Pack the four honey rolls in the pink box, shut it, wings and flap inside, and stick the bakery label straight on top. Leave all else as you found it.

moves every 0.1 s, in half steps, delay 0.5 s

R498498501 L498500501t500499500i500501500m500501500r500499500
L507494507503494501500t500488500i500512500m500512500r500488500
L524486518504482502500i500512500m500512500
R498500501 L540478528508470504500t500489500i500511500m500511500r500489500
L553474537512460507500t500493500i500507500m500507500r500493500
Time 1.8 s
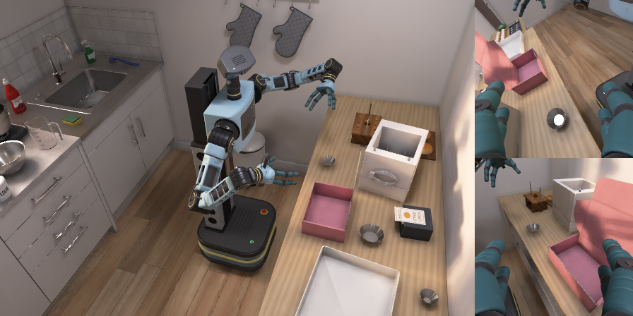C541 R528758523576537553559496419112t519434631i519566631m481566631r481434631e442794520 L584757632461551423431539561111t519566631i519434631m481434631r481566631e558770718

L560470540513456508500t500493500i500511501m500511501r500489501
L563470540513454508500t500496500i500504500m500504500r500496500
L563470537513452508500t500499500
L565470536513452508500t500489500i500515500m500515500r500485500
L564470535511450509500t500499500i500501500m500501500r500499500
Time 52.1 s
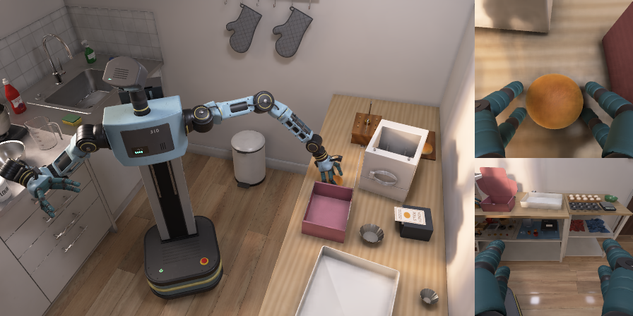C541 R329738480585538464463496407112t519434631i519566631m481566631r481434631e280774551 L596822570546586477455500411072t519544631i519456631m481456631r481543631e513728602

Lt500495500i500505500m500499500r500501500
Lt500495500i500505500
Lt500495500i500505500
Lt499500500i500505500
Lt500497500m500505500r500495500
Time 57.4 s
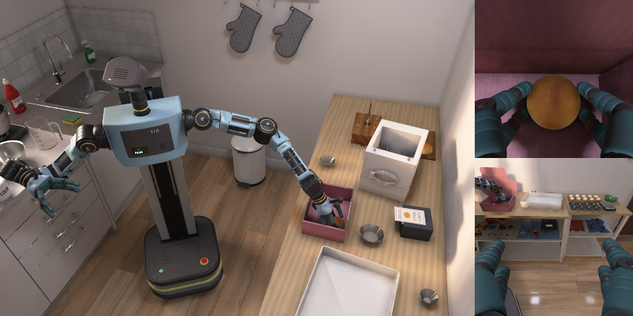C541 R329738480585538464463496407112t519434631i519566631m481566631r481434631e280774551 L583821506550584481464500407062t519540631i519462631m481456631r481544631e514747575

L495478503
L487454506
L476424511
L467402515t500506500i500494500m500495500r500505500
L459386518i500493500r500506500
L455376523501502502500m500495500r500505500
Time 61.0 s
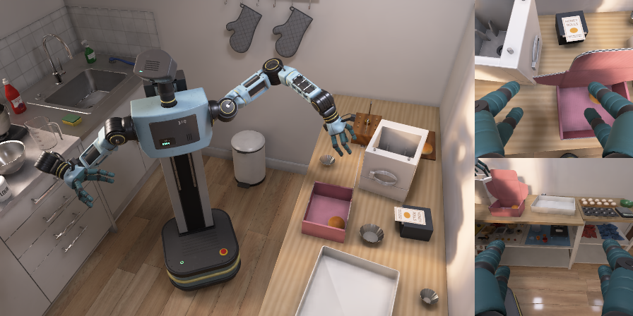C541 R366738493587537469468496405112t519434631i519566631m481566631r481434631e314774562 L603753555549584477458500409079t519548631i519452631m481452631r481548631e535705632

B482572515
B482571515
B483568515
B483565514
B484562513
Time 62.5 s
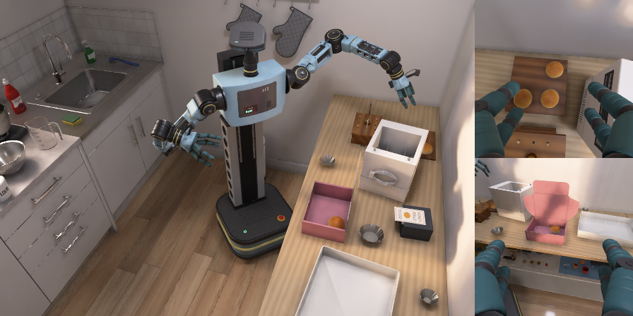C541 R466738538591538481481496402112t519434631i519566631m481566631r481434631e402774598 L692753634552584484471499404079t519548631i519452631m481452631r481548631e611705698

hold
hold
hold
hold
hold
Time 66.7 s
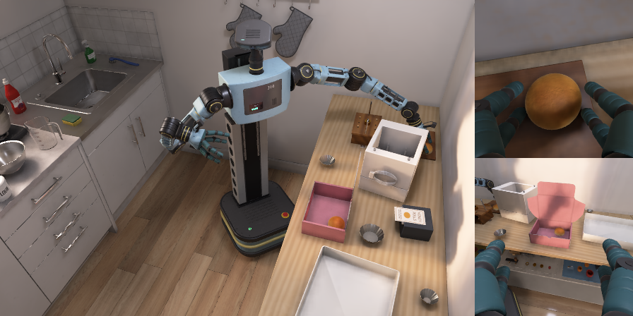C541 R469738540591538482482496402112t519434631i519566631m481566631r481434631e406774600 L718820619544586473448500414072t519544631i519456631m481456631r481544631e632745668

Lt500495500i500505500m500499500r500499500
Lt500495500i500505500m500499500
Lt499500500i500505500r500501500
Lt500501500i500505500
Lt500497500i500504500m500504500r500495500
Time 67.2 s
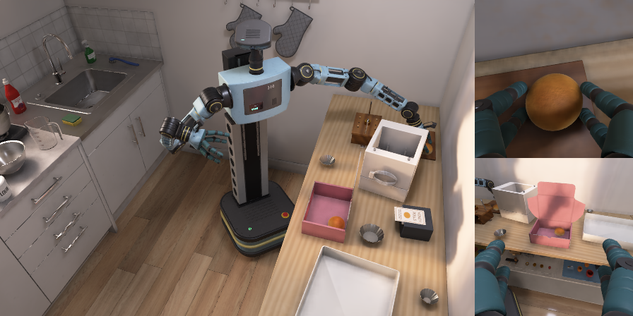C541 R469738540591538482482496402112t519434631i519566631m481566631r481434631e406774600 L718820619544586474448500414059t519537631i519462631m481460631r481539631e632745668

Lt500492499i500508499m500510499r500490499
Lm500510499r500489499
Lr500491499
Li500508498
hold
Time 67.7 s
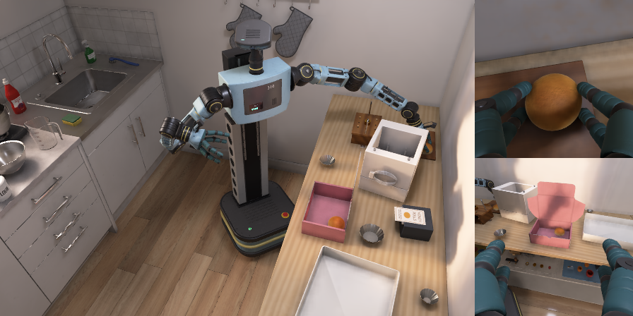C541 R469738540591538482482496402112t519434631i519566631m481566631r481434631e406774600 L718820619544586474448500414051t519535631i519467631m481460631r481539631e632745668

hold
L498470501i500507499
L498442501
L497412502
L494394506
L488380518
L482368531
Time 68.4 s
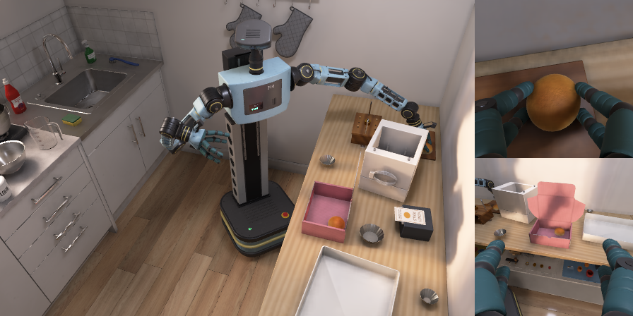C541 R469738540591538482482496402112t519434631i519566631m481566631r481434631e406774600 L718819619544586474448500414046t518531631i519469630m481462631r481536631e632744669

L472366545
L464366555
L458368559497500499500
L451372564497498499500e456430582
L444374561497496499500e448434580
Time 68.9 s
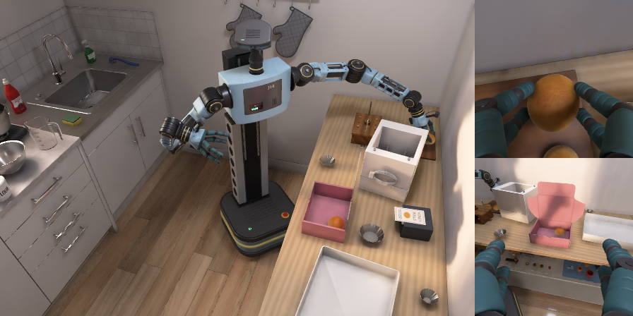C541 R469738540591538482482496402112t519434631i519566631m481566631r481434631e407774600 L717799621544586474449500414044t518531631i519470631m481463631r481535631e632734678

L439378560499494498500
L430380551498494497500
L425386542497492495500
L427400524496492493500
L436422511498490494500
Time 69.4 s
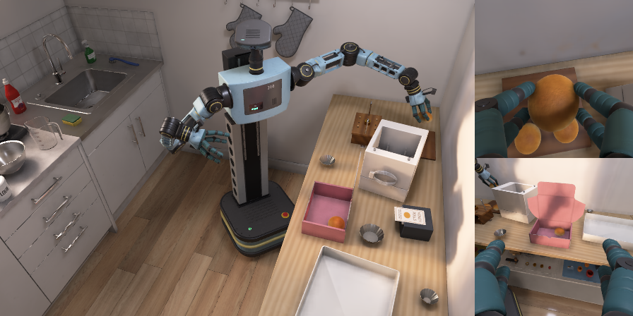C541 R469738540591538482482496402112t519434631i519566631m481566631r481434631e406774600 L710773632546585473449500414043t518530631i519470631m481463631r481535631e625719694

L457450500
L477474498
hold
hold
hold
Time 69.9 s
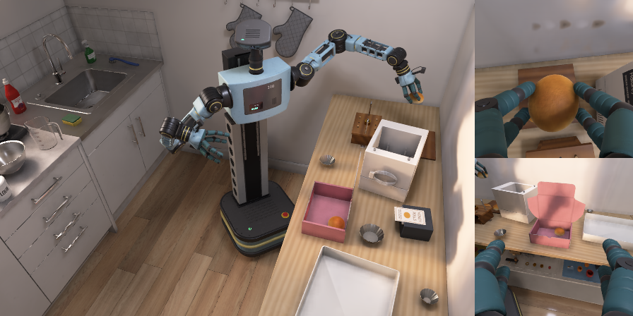C541 R469738540591538482482496402112t519434631i519566631m481566631r481434631e407774600 L695751639551582475455501411043t518530630i519471631m481464631r481535631e613708706

hold
B500498500
B500492499
B501482498
L493496500499500498500 B501472497
B502462496
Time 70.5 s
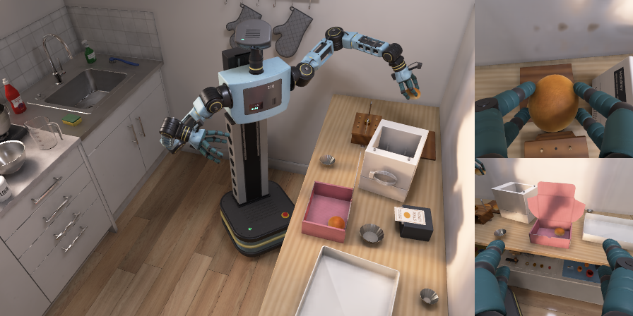C541 R469738540591538482482496402112t519434631i519566631m481566631r481434631e407774600 L694749639552582476456501410043t518530630i519471631m481464631r481534631e612707707

B502454495
L494496499 B502447494
Lm499506500 B502441493
Li499504500m499506500 B502435492
Lm499506500 B503431492
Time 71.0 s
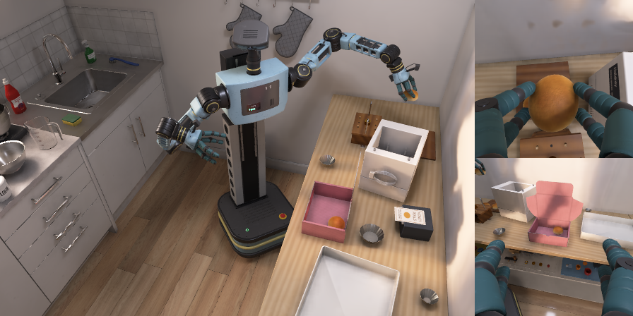C541 R461738537591538481481496402112t519434631i519566631m481566631r481434631e397774597 L687750634551582475455501411042t518530630i519471630m481464631r481534631e602707702

B503428492
Li499504499m499506499r499494499 B503427492
Li499504499m499506499r499494499 B502427491
Li499504499 B502428491
Li499504499r499494499 B502430492
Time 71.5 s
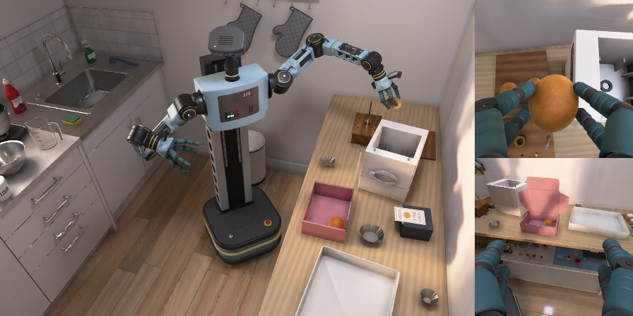C541 R432738526590538479479496402112t519434631i519566631m481566631r481434631e367774586 L659750618551582473453501412042t518530630i519471631m481464631r481534631e575707686

Lm499505500r499494500 B503434493
Lm499505500r499494500 B503439493
Li499503500m499505500r499494500 B502446493
Li499503499m499506499r499495499 B501453494
Li499504499m499506499r499495499 B501461496
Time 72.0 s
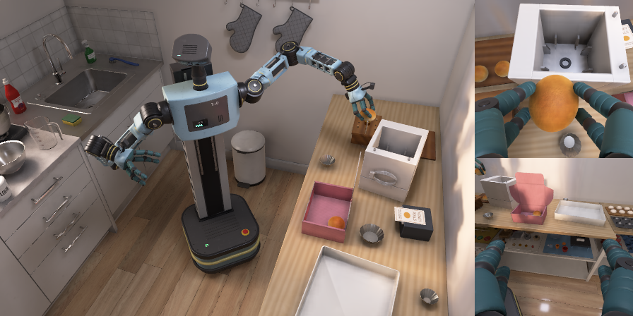C541 R390738512590538476476496403112t519434631i519566631m481566631r481434631e331774575 L620749596550582472450501413042t518530630i519471631m481464631r481534631e542707669

Li499504499m499506499r499495499 B502470497
Li499504500m499505500 B501480498
Li499503500m499505500r499494500 B501489499
Li499503500m499505500r499494500
Li499504499m499506499r499494499
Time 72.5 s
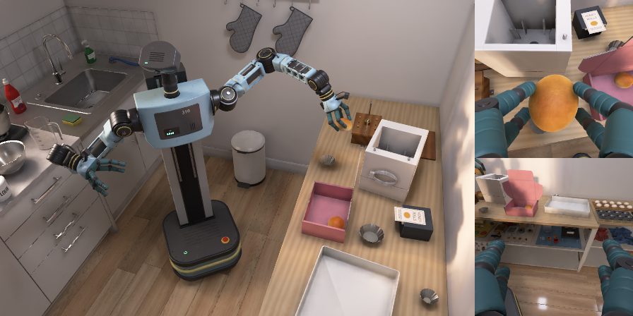C541 R362738503589537474474496404112t519434631i519566631m481566631r481434631e305774568 L594749582550582471448501414042t518530630i519471631m481464631r481534631e518707657

Li499504499m499506499r499495499
Li499504499m499506499r499495499
Li499504499m499506499r499495499
Li499503500m499505500r499494500
Li499503500m499505500r499494500
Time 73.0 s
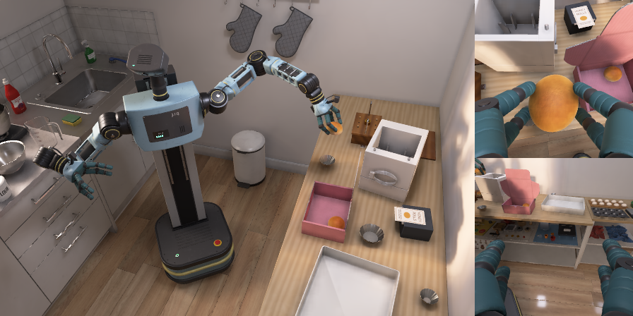C541 R357738501589538474473496404112t519434631i519566631m481566631r481434631e300774566 L589749579549582471448501415042t518530630i519471631m481464631r481534631e513707654

Li499503500m499505500r499494500
Li499504499m499506500r499495499
Li499504499m499506500r499495499
Li499504499m499506499r499495499
Li499504499m499506499r499494499
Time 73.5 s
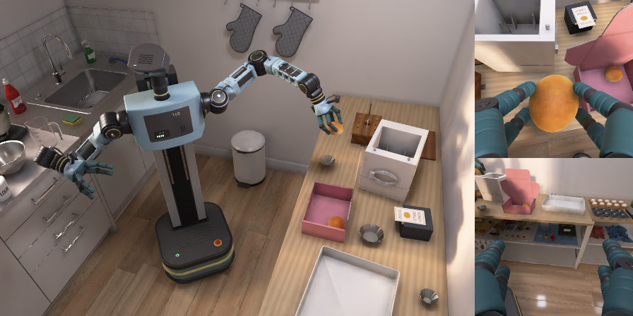C541 R357738501589538474473496404112t519434631i519566631m481566631r481434631e300774566 L589749579549582471448501415042t518529630i519471631m481464631r481534631e513707654

Li499504499m499506499r499494499
L498504497i499503499m499505499r499494499
L492520477500496500500i499503499m499505499r499494499
L487542451501494502500i499504500m499506500r499495500
L482566426501490502500i499504500m499506500r499495500
L480584405502488503500i499504500m499506500r499495500
L481594395501488504500i499504499m499506499r499494499
L482596392501488504500i499504499m499505499r499494499
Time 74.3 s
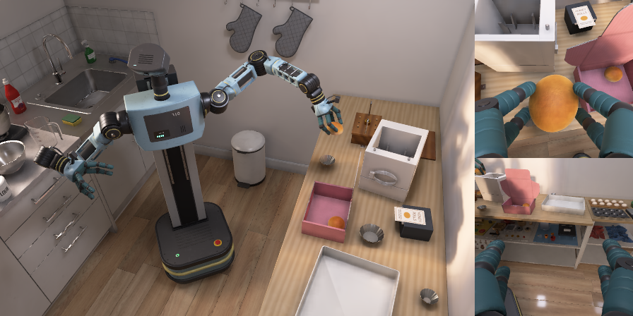C541 R357738501589538474473496404112t519434631i519566631m481566631r481434631e300774566 L589751578550582471449501414042t518529630i519471630m481464631r481534631e514707654

L484596393499488503500i499504499m499505499r499494499
L484596393499488503500i499503499m499505500r499495499
L484598393499488503500i499503499m499506500r499495499
L487600393499490503500i499503499m499506500r499495499
L490602398500490500500i499504499m499506499r499495499
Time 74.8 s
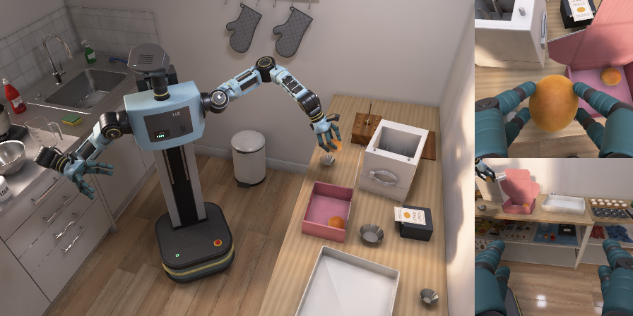C541 R357738501589538474473496404112t519434631i519566631m481566631r481434631e300774566 L586766561549584476455501411041t518529630i519471631m481464631r481534631e524713642

L495600410500492500500i499504499m499506499r499495499
L500590431i499503500m499506500r499494500
L506574455i499503500m499505500r499494500
L506546477i498503500m499505500r499494500
Li498504499m499506499r499494499
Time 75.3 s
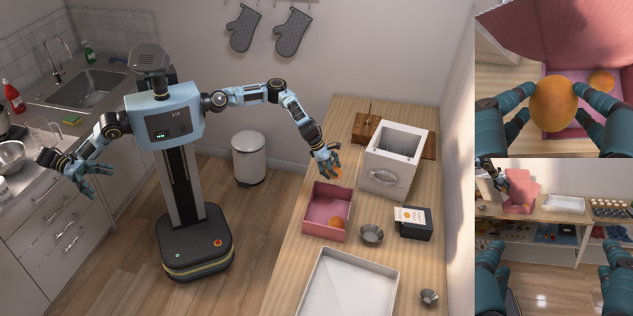C541 R357738501589538474473496404112t519434631i519566631m481566631r481434631e300774566 L584788538549585480463500407041t518529630i519471630m481464631r481534631e531733623

Li498504499m499506499r499495499
Li498504499m498506499r498495499
Li498503500m498505500r498494499
Li498503500m498505500r498494499
L502514499i498503500m498505500r498494499
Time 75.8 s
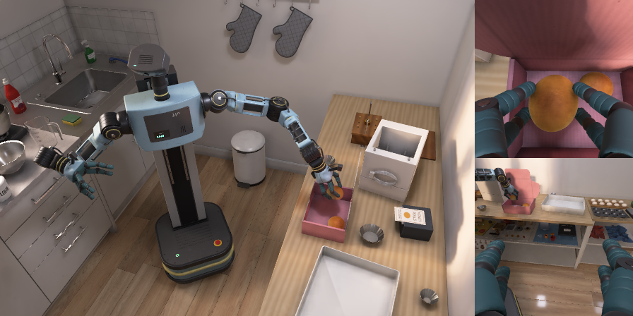C541 R357738501589538474473496404112t519434631i519566631m481566631r481434631e300774566 L585799530549585481464500407042t518529630i519471631m481464631r481534631e530745612

L505538497i498504499m498506499r498495499
L512564492i498504499m498506499r498495499
L521578491i498504499m498506499r498495499
L524580489i498503499m498506499r498494499
L523574492i498503500m498505500r498494500e486530461
L520560494i498503500m498505500r498494500
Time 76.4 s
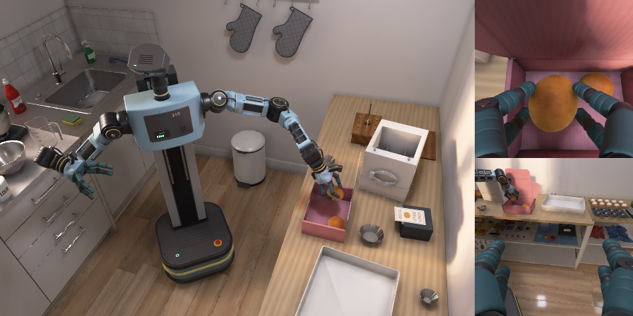C541 R357738501589538474473496404112t519434631i519566631m481566631r481434631e300774566 L585801530549585481464500407042t518529630i519471631m481464631r481534631e530746611

L514548496i498503500m498505500r498495500
L508532497t500499500i499502500m499503500r499498500
L503518501t500501500i500500499m500500499r500501500
Lt500503500i500498500m500498500r500503500
Lt500505500i500496500m500496500r500504500
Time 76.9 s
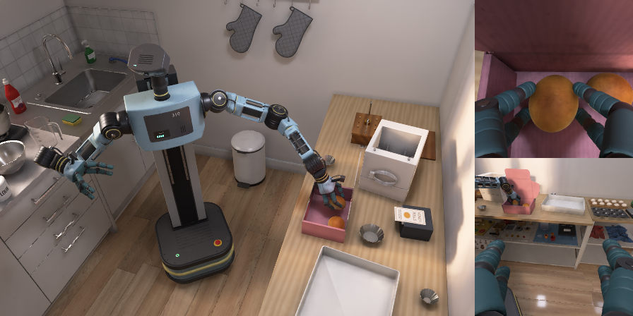C541 R357738501589538474473496404112t519434631i519566631m481566631r481434631e300774566 L589815528549585481464500407042t518529630i519471631m481464631r481534631e528752604

Lt500512500i500487500m500490500r500510500
Lt500510500i500489500r500508500
Lm500497500r500504500
Li500496500m500502500
Lr500499500
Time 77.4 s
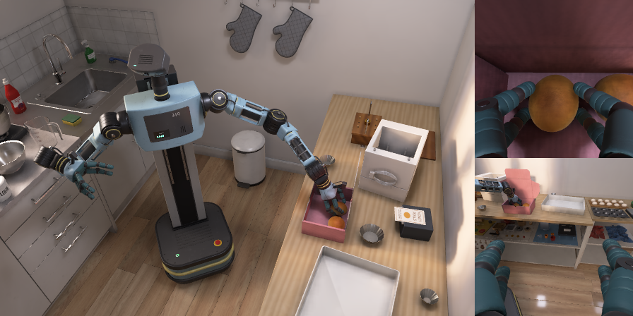C541 R357738501589538474473496404112t519434631i519566631m481566631r481434631e300774566 L591821527549585481464500407046t518532630i519470631m481462631r481536631e527754602

Lt500500501
hold
hold
hold
L493476504
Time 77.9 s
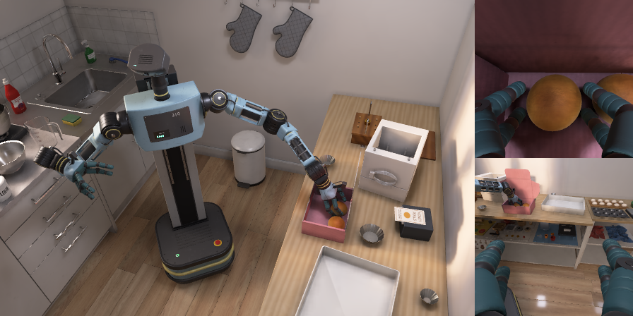C541 R357738501589538474473496404112t519434631i519566631m481566631r481434631e300774566 L591821527549585481464500407067t518542631i519458631m481457631r481543631e527754602

L486452507
L473420510
L464396514t500506500i500494500m500494500r500506500
L458378520
L458370528500502500500r500505500
L470368541501504502500
L483368554502508503500
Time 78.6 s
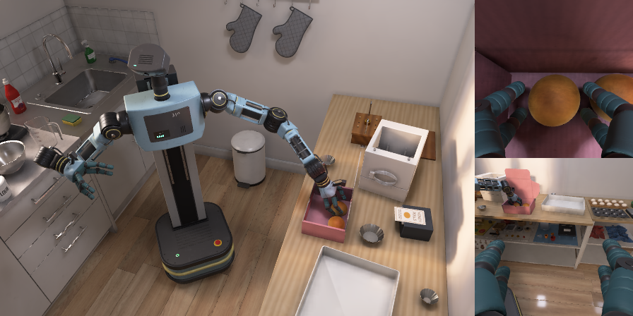C541 R357738501589538474473496404112t519434631i519566631m481566631r481434631e300774566 L589815528550585481464500407067t518542631i519458631m481458631r481542631e528751605

L499370568502510503500i500499500
L509374575501512504500
L515378581501514504500
L517380587501514504500
L516384590502516506500e475426574
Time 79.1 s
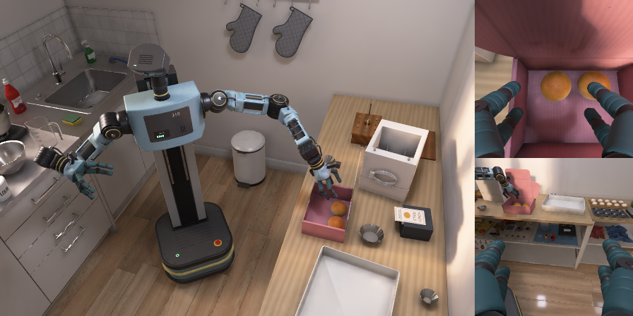C541 R357738501589537474473496404112t519434631i519566631m481566631r481434631e300774566 L583788535549585480462500408078t518547631i519453631m481452631r481548631e531739617

L515390591500514507500e470434570
L508406581498512508500e470450560
L504426567499510506500e474462548
L501452545
L499476524499504503500
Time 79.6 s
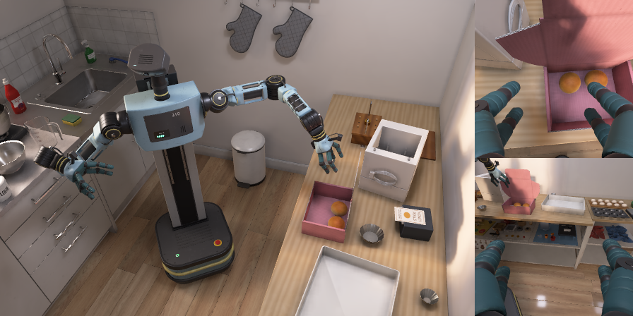C541 R357738501589537474473496404112t519434631i519566631m481566631r481434631e300774566 L585765551545586476453500412079t518548631i519452631m481452631r481548631e529723632

hold
hold
hold
hold
B500502500
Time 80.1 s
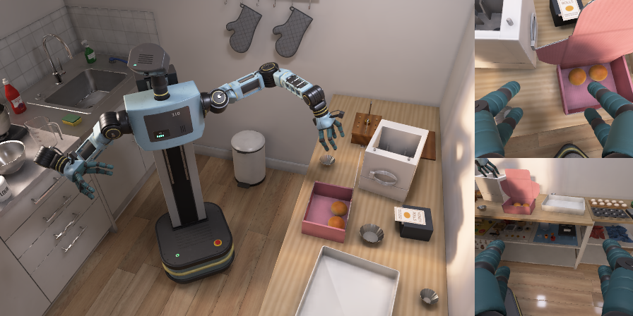C541 R357738501589537474473496404112t519434631i519566631m481566631r481434631e300774566 L586754561541587473448497414079t518548631i519452631m481452631r481548631e525715641

B500508502
L499498503 B499518504
B498528506
B497538508
B497546510
B497553511
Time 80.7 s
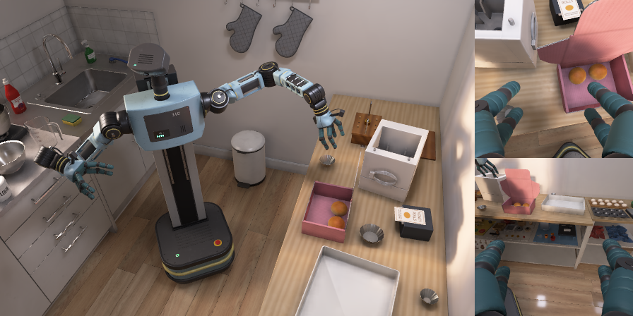C541 R357738501589537474474496404112t519434631i519566631m481566631r481434631e301774566 L587753562540587473448497414079t518548631i519452631m481452631r481548631e525715642

B496558512
B495563514
B495567515
L501500504 B495569515
B495569515
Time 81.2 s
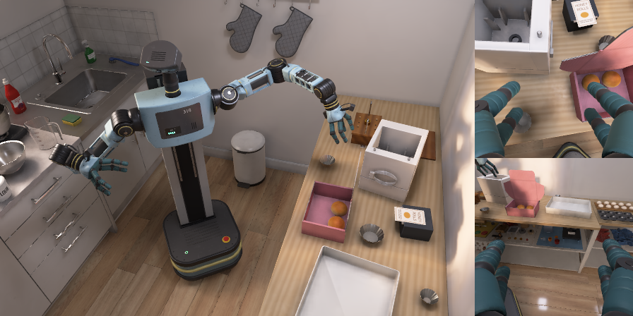C541 R380738507590537477476496403112t519434631i519566631m481566631r481434631e321774571 L607753575541587474451497413079t518548631i519452631m481452631r481548631e543715653

B495568515
B496566514
B496562513
B496557512
B496550511
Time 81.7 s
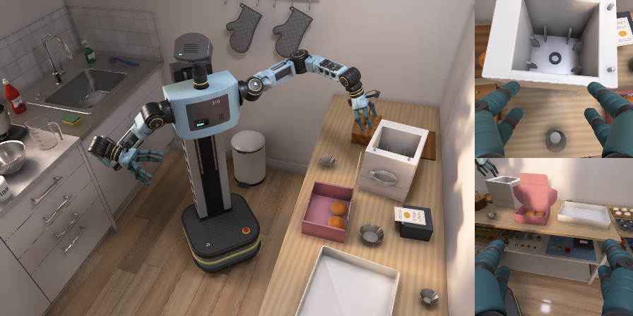C541 R417738519591538481481496402112t519434631i519566631m481566631r481434631e355774580 L640753599542587476456497410079t518548631i519452631m481452631r481548631e572715673

B497543509
B498535508
B499526506
B499516504
hold
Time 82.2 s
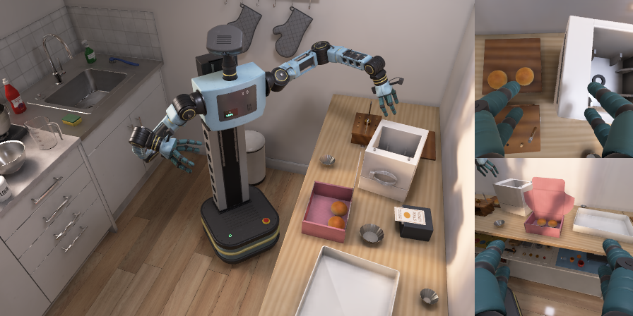C541 R448738531591538485486496401112t519434631i519566631m481566631r481434631e385774589 L667754620543587478459497409079t518548631i519452631m481452631r481548631e598715693

hold
hold
hold
hold
hold
